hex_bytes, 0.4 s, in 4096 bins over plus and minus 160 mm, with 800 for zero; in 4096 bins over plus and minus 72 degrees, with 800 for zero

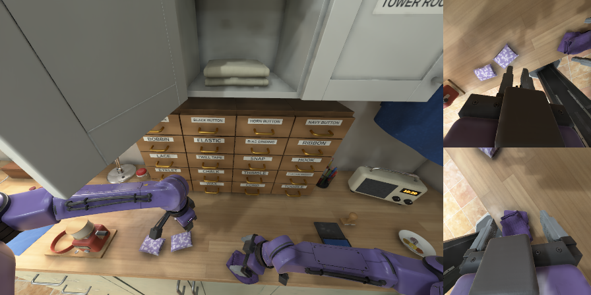R 70 653 201, -48 84 26, 47 0 88, 94. L -126 543 258, 4 100 5, 76 0 -65, 20. Base. Head -2 37. Camera 1506, 0 60 80, 100 0 0

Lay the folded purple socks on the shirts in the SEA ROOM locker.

6DC7C47438259127D2000800800800800800800CA9800800800800800
